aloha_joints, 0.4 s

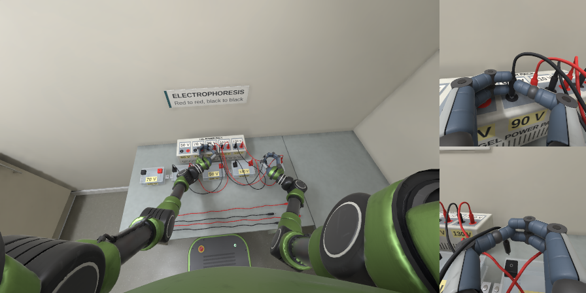R joints 37 -2 68 91 -82 -30, 553 -325 974, 100 9 3, 8 -99 11, 0, tips 0 -5 129, 12 2 131, -12 2 131. L joints -11 14 42 119 -56 -46, 652 8 952, 95 -31 4, -31 -95 -3, 3, tips 0 10 126, 12 -9 130, -12 -11 130. Torso joints 784. Base. Camera 102 -8 1777, 55 -5 -84, -9 -100 0
[-0.197, 0.243, 0.728, 2.071, -0.976, -0.805, 0.02, 0.000, 0.010, 0.126, 0.012, -0.009, 0.130, -0.012, -0.011, 0.130, 0.648, -0.038, 1.187, 1.584, -1.423, -0.530, 0.00, 0.000, -0.005, 0.129, 0.012, 0.002, 0.131, -0.012, 0.002, 0.131, 0.784, 0.000, 0.000, 0.000]

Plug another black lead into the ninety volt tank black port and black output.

[-0.197, 0.297, 0.590, 2.115, -1.014, -0.885, 0.00, 0.000, -0.002, 0.118, 0.012, 0.004, 0.122, -0.012, 0.001, 0.123, 0.645, -0.034, 1.183, 1.584, -1.419, -0.529, 0.00, 0.000, 0.000, 0.127, 0.012, -0.002, 0.128, -0.012, -0.001, 0.129, 0.783, 0.000, 0.000, 0.000]
